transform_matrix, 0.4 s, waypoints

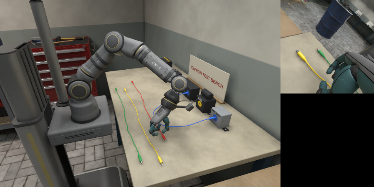R 354 -269 56, 4 -9 -99, -99 -15 -3, 10, tips 15 23 90, 14 55 91, 6 37 62. Base. Camera 154 -771 535, 21 85 -47, 97 -26 -3
matrix: 0.150 -0.988 0.045 0.354 -0.984 -0.154 -0.095 -0.269 0.100 -0.030 -0.995 0.056; gripper: 0.010; thumb: 0.015 0.023 0.090; index: 0.014 0.055 0.091; middle: 0.006 0.037 0.062
base: 0.000 0.000 0.000

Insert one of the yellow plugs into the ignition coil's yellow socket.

matrix: 0.033 -0.999 0.005 0.326 -0.993 -0.034 -0.114 -0.307 0.114 -0.001 -0.993 0.052; thumb: 0.015 0.022 0.090; index: 0.014 0.056 0.091
